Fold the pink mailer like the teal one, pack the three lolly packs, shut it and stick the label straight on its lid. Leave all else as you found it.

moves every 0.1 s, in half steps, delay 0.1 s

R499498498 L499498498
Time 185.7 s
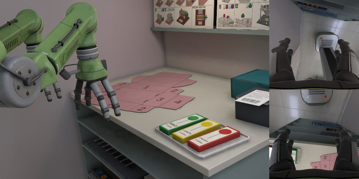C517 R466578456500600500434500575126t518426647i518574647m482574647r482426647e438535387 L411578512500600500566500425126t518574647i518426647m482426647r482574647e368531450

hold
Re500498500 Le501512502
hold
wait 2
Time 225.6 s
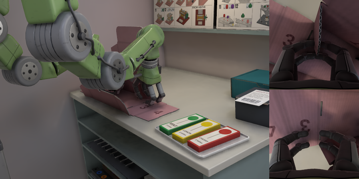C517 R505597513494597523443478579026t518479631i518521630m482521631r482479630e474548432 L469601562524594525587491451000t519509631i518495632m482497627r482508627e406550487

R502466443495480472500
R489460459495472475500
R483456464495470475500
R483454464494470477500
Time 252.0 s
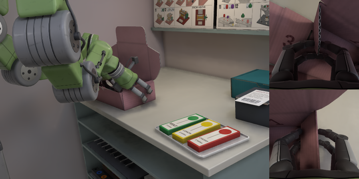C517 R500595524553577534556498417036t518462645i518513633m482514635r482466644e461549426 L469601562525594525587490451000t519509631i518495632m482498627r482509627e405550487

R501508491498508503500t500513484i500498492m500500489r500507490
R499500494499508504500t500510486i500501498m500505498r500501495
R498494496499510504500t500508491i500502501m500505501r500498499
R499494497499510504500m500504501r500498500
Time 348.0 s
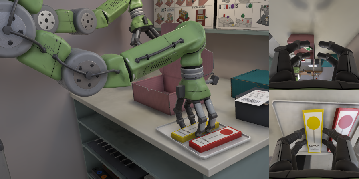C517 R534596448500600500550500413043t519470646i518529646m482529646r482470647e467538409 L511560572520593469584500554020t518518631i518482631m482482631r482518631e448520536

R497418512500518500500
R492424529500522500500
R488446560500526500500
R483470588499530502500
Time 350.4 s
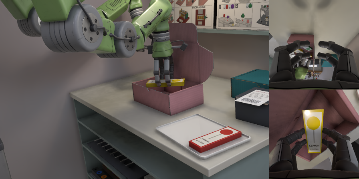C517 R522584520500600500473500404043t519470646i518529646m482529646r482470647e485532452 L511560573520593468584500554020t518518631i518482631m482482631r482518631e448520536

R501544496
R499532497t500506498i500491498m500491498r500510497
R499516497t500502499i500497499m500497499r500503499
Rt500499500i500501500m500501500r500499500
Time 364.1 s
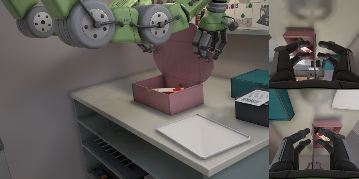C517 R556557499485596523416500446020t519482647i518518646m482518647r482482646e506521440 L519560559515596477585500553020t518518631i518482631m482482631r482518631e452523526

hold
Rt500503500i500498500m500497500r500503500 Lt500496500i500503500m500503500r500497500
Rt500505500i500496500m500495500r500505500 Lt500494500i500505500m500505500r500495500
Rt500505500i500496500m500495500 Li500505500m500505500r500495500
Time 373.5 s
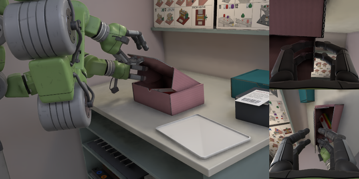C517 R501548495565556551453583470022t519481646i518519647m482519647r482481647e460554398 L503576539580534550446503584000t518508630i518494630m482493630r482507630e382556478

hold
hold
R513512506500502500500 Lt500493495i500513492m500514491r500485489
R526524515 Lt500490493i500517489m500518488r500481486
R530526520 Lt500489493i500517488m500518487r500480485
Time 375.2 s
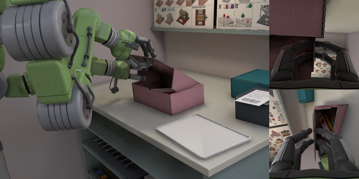C517 R507553499566556551452583471003t519490646i518509647m482509647r482492647e459555400 L503576539580534550446503584000t518507630i518493630m482493630r482507630e382556478

Rt500504500i500495500m500501500r500501500
Rt500504500i500499499m500500499r500500499
Rt500503499i500494497m500493497r500507497
Rt500511494i500481490m500480491r500520490
Rt500518490i500471483m500471484r500530483
Rt500520488i500468480m500469481r500532480
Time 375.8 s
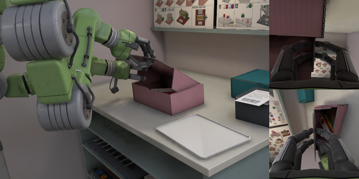C517 R507554499566556551452583471000t519493646i518506646m482507646r482494646e459555400 L503576539580534550446503584000t518507630i518493630m482493630r482507630e382556478

Ri500469481 Lt500492494i500514491m500515491r500484489
Lt500497498i500505497m500505497r500494497
Lt500501500i500499500m500500501r500501500
Lt500501500m500499500
Lt500502500i500498500m500498500r500502500
Lt500502500i500498500m500498500r500502500
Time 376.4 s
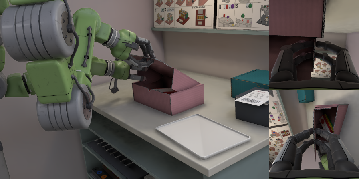C517 R507554499566556551452583471000t519494646i518506646m482507646r482494646e459555400 L503577539580534550446503584002t518510630i518492631m482491630r482509630e382556478

Lt500506500i500493500m500494500r500506500
Lt500508500i500493500m500493500r500507500
Lt500505500i500494500m500495500
Lt500501500
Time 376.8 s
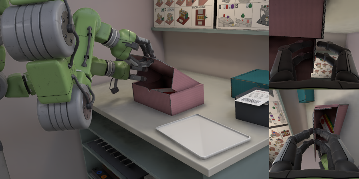C517 R507553499566556551452583471000t519494646i518506646m482507646r482494646e459555400 L503577539580534550446503584015t518516630i518486631m482486630r482514630e382556478

L495496497
L477486484498496506500
L457474475495492514500
L446470483498492520500
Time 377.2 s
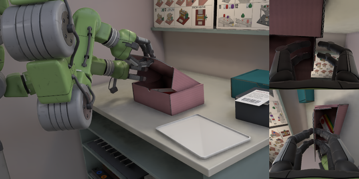C517 R507553499566556551452583471000t519494646i518506646m482507646r482494646e459555400 L498574536576539552443502582016t518516630i518484631m482484630r482516631e378555478

L446472497503496524500
L451480515508502527500
L455484530513506531500
L457486538517508531500
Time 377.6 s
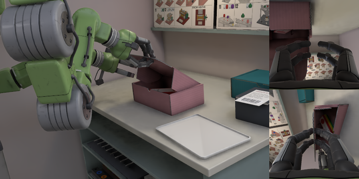C517 R507553499566556551452583471000t519494646i518506646m482507646r482494646e459555400 L488570538569549553444489582016t518516630i518484631m482484630r482516631e376553475

L462488537521512534500
L477492523538530543500
L492498509559550555500
L499500502567560561500
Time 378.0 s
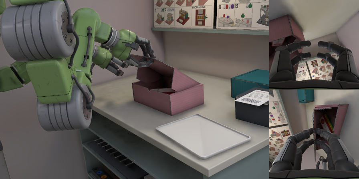C517 R507553499566556551452583471000t519494646i518506646m482507646r482494646e459555400 L482568544563556555467455583016t518516630i518484631m482484630r482516631e379553472

L503500502564558559500t500496500i500503500m500503500r500497500
L521500515534544545500t500494500i500505500m500505500r500495500
L543500529503526534500i500505500m500505500r500495500
L553500536491518528500t500501500i500501500m500501500r500499500
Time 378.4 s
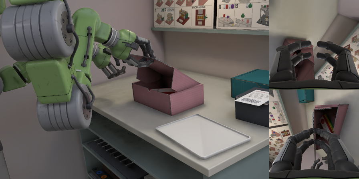C517 R507553499566555551453583471000t519494646i518506646m482507646r482494646e459555400 L486569548560563550522427565007t518511630i518488631m482488631r482512631e389556477

L554500537488518528500t500498498i500506497m500505497r500494497
L553500536488518528500t500499500i500502500m500502500r500498500
L552498533486516527500t500498499i500504498m500504498r500496498
L550500530486516527500t500494497i500509495m500510495r500491495
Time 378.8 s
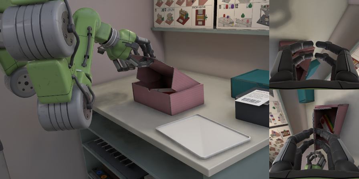C517 R507553499566556551452583471000t519494646i518506646m482507646r482494646e459555400 L498570555551578536545440567003t518510630i518491630m482491629r482509629e412557492

L552500523488518528500t501500500i500501500m500501500r500499500
L557500515489518526500t500498500i500504499m500504499r500496499
L566498506489520524500t500502502i500496503m500497502r500503502
L572498494488522521500m500497502
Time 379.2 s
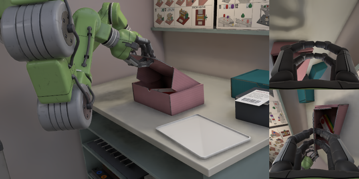C517 R507553499566556551452583471000t519494646i518506646m482507646r482494646e459555400 L511570559538590522564457564000t518509629i518494629m482493629r482507629e432551506

L575498483488524521500t500501501
L577498476488524521500r500501501
L576498470489522519500
L568506454492520512500
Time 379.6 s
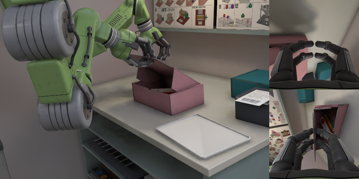C517 R507553499566556551452583471000t519494646i518506646m482507646r482494646e459555400 L526571555527596509579472555003t518510630i518491630m482491631r482509630e450540513

L559514439492518504500
L554518433491516499500
R498500499501500498500 L554516433492514497500
R497502498507500490500 L554520433491514499500
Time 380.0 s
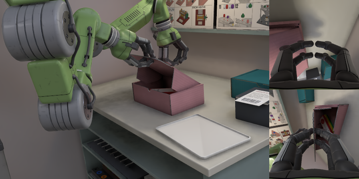C517 R507553499566555551453583471000t519494646i518506646m482507646r482494646e459555399 L541574540524597499587479545003t518510630i518491631m482491631r482509631e458536511

R497504498512500479500 L550524437491514499500
R497504498515500474500 L533528459
R497504498516500472500 L514532480498502499500
R495506497516500472500 L502534489
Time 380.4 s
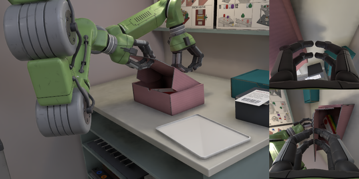C517 R507554499573540555465591479000t519493646i518506646m482506646r482494646e460556391 L548580531523597493590481540003t518510630i518491631m482491631r482509631e463534509

R494506498515500474500t500520488m500471483 L499532494
R496502499510500482500 L498518499501500498500
hold
hold
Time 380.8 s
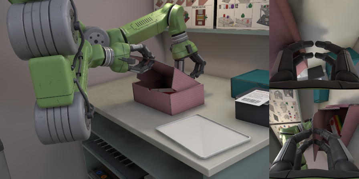C517 R507554498578524558479597487000t519493646i518506646m482506645r482493647e461556387 L549585530523597493590481540003t518510630i518491631m482491630r482509631e462535508

hold
R497506498509500487500
R493516495516500472500
R492520494518500466500t500521487i500471482m500473484 L497500498m500498501
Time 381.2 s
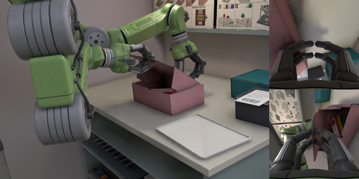C517 R507555498579517559485599492000t519493646i518506646m482505645r482493647e461556385 L549585530523597493590481540003t518510630i518491631m482492630r482509631e462535508

R492522494520500468500
R495522497520500468500
R499522502518500466500
R503524502518500466500 Li500499500m500497501
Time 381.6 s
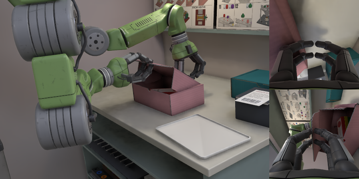C517 R505559497580486559512599508000t519492646i518506646m482505645r482492647e462557385 L549585530524597494590481540003t518510630i518491630m482492630r482509631e462535508

R507526505520500468500i500471483m500474485r500534478
R510530510514500476500
R514532512506500487500 Lm500496502
R516530511502500494500 Li500498501
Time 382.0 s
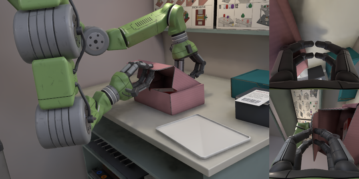C517 R507565499575467557528594518000t519493646i518505645m482505645r482493647e460559391 L549585530524597494590481539002t518510630i518492630m482492630r482509631e462535508

R516528511 Lm500495502
R516524511498502503500 Li500497502
R518518510494502508500t500516492i500477488m500478488r500525486 Lm500494502
R513512506491500513500t500505498i500491496m500491496r500509497
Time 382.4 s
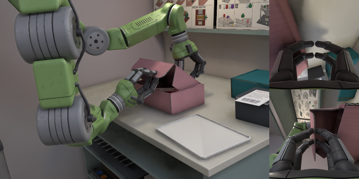C517 R509569500575467557528594517000t519494645i518507647m482507647r482494646e459560394 L549585530523597494590481539002t518510630i518491630m482492630r482509631e462535508

R507506505489500519500t500499500i500499499m500499499r500499500 Li500497501
R505506503488502521500t500498501i500500499m500499499r500498501 Lm500494503
R505506503488502518500t500498500i500500498m500498498r500498500
R506506502489500516500t500497500i500500498m500499498r500498500
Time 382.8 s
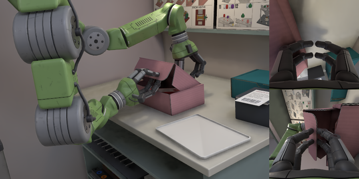C517 R511571501579480559517598510002t519492645i518510648m482511648r482492646e460559391 L549585530523597494590481540004t518510630i518490631m482491630r482509631e462535508

R503506502489500519500t500493500i500505498m500504497r500493500
R503506502488502521500t500485502i500512499m500510498r500486501 L496504499501500498500
R503506502485500521500t500483502i500513499m500512498r500485501
R503502499484500523500t500485501i500508500m500508500r500489500
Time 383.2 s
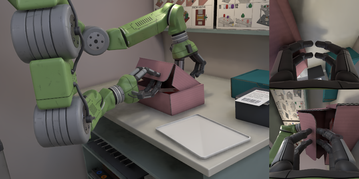C517 R512573502580498560502600501025t519479646i518520646m482520646r482478647e460558389 L549584530524597494590480540004t518510630i518489631m482490631r482509631e462535508

R502496501484500528500t500490501i500502501m500502501r500494500 L494506498m500496502
R500492500481500531500t500502500i500494499m500494499r500506498
R500490500480500532500t500509500i500491498m500490498r500513498 L492508497502502497500i500501500m500497501
R500490500480500532500t500510499i500491497m500491497r500514497
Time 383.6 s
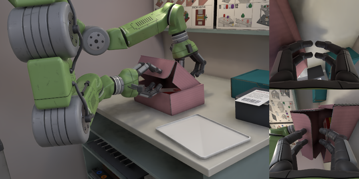C517 R512572501578523558481597488025t519476646i518518645m482518645r482479645e459557388 L549584530524597494590481539005t518510630i518489631m482490632r482509631e462535508

R500494500480500532500t500507499i500493498m500493498r500510498 L492508497503500495500m500497500
R494504498480500532500t500498501i500507502m500507502r500495502 L494504498505500489500
R489516495481500531500t500496502 L494502498510500482500
R489522495485500526500t500495502 L492502497514500476500
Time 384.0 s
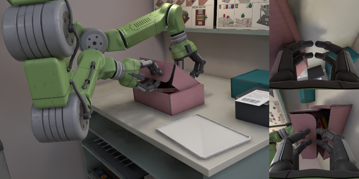C517 R511573501572544554462590477020t519481645i518516645m482516645r482483645e459557392 L549584530528596496589475539003t518510630i518490631m482491630r482509631e459538507

R491522496487498523500i500503501 L492502494515500474500
R492524497 L491504496517500475500
R494526498497500505500t500496502 L492504494517502475500
R492524497 L492506494516502472500
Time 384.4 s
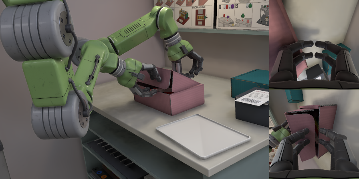C517 R509578499565556551452582470025t519480646i518522647m482521646r482479647e458556393 L549582530544590506583457536003t518510630i518491631m482491630r482509631e449546502

R491518496t499495502 L491508496516500472500i500500499
R489512495 L491510496514500476500
R487508494t500495501 L492510497514500480500
R481504489 L492510497514500480500
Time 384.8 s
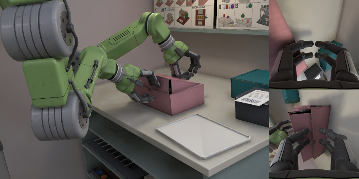C517 R507582498565557550451582470029t518477648i518522647m482521646r482479647e459556391 L548580530557581514575441530003t518510630i518491630m482491631r482509631e441551499

R476502481t500501499 L492510497511500481500
R479492466499504497500t500503499 L494512498507500486500i500499501m500496502
R487482452498508492500
R491480446497510491500
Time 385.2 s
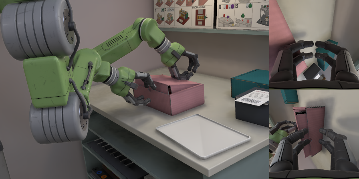C517 R502581492567556549452583471029t518477647i518522647m482521646r482479647e460555385 L548579530564574518569433527003t518510630i518491630m482491631r482509631e436553497

R492480448498510492500
R495486468
hold
hold
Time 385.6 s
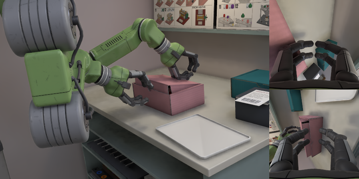C517 R501578483572553545455585473028t518478647i518522647m482521646r482479647e462553379 L548579529565574518569433527003t518510630i518491631m482491631r482509631e436553497

hold
hold
hold
R499502502
Li500499500
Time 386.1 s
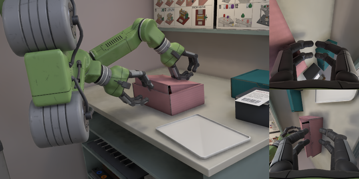C517 R501578484572553545455585472028t518478647i518522647m482521646r482479647e462553380 L548579529565574518569433527003t518510630i518491631m482491631r482509631e436553497

Lm500496501
hold
hold
R515494489499502497500t500503499i500497499m500497499r500503499 L497488493499496502500
R529486476499504494500t500506498i500491498m500492498r500508498 L495466487498492506500
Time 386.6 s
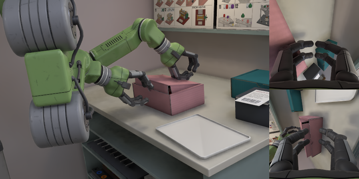C517 R504577482573552544455585473025t518480646i518520646m482520646r482480646e461553379 L548578529562576519570435529004t518510630i518490631m482488631r482509631e437553497

R533482469500506493500t500502500i500498500m500498500r500502500 L486460485495486511500m500499501
R532480468501506491500t500499501i500502501m500502501r500498501 L472476484489480519500m500502499
R532482468500506490500 L467484485489478524500i500501500m500503499
R532484471498506492500 L463488484487480525500
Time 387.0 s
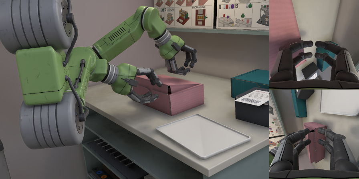C517 R510574476577548541459587474023t518480647i518519647m482519646r482481647e459552374 L543573526550584521573446542004t518510630i518490631m482489631r482509631e442550497

R534488472500506493500t500499500 L448490474488486528500
R535490473500506493500 L432490465488494531500
R536492472500506493500 L423492460487498533500
R538494473499504494500 L425496461488500531500
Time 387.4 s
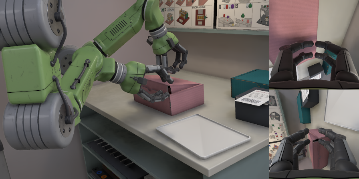C517 R520571469581545537462589476025t518479647i518520647m482520646r482480647e454550371 L527572518527595515580469551003t518510630i518491631m482490631r482509631e443547496

R539496476501504496500 L449514472492502522500
R539498476501504496500 L477532487
R541500475499504494500 L491538496
R541502475 L495534497
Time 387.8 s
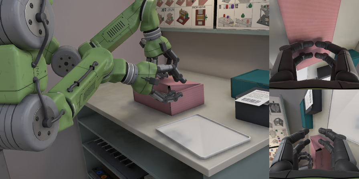C517 R529571464584542535464590476025t518479647i518520647m482520646r482480647e446550372 L522578515521597513583476551003t518510630i518491631m482490631r482509631e440548494

R540502477501502496500 L494528498
R539502476501504496500 L496524499
R539500476499504494500 L496522499i500499500
R540500477499504494500 L498516499
